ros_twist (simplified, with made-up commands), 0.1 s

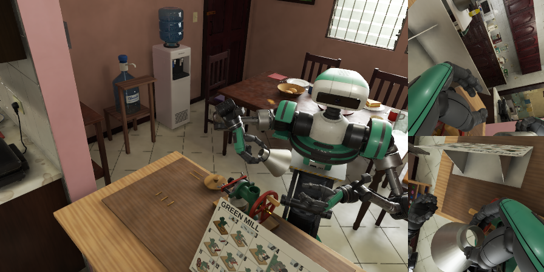R 449 -219 400, -36 83 -42, 70 -5 -71, 33, tips 14 23 124, 24 70 126, 6 70 125, -10 43 56, -22 42 50. L 509 -37 331, 6 -98 16, -96 -1 28, 28, tips 15 -25 124, 24 -68 125, 6 -68 125, -10 -40 66, -21 -39 60. Base. Camera 1381 -63 1026, -78 -34 -52, -41 91 4

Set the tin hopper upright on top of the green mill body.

right_twist: {linear: {x: 0.057, y: 0.068, z: -0.069}, angular: {x: 0.64, y: 0.20, z: 0.10}}
right_gripper: {position: 0.018}
right_thumb: {thumb_x: 0.000, thumb_y: 0.000, thumb_z: 0.000}
right_index: {index_x: 0.000, index_y: 0.000, index_z: 0.000}
right_middle: {middle_x: 0.000, middle_y: 0.000, middle_z: 0.000}
right_ring: {ring_x: 0.000, ring_y: 0.000, ring_z: 0.000}
right_little: {little_x: 0.000, little_y: 0.000, little_z: 0.000}
left_twist: {linear: {x: 0.000, y: 0.000, z: 0.000}, angular: {x: 0.00, y: 0.00, z: 0.00}}
left_gripper: {position: 0.028}
left_thumb: {thumb_x: 0.000, thumb_y: 0.000, thumb_z: 0.000}
left_index: {index_x: 0.000, index_y: 0.000, index_z: 0.000}
left_middle: {middle_x: 0.000, middle_y: 0.000, middle_z: 0.000}
left_ring: {ring_x: 0.000, ring_y: 0.000, ring_z: 0.000}
left_little: {little_x: 0.000, little_y: 0.000, little_z: 0.000}
cmd_vel: {linear: {x: 0.000, y: 0.000}, angular: {z: 0.00}}
